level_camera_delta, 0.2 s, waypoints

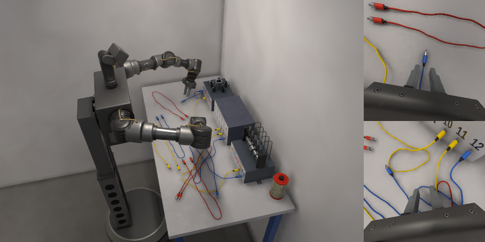R 60 1340 1293, 16 89 43, 94 0 -34, 26. L -25 1351 1799, -29 93 -21, -58 0 82, 26. Base. Camera 1413, -3 67 74, 100 4 0

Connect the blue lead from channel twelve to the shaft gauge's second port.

R471502538500481500500 L500500500 B500500500
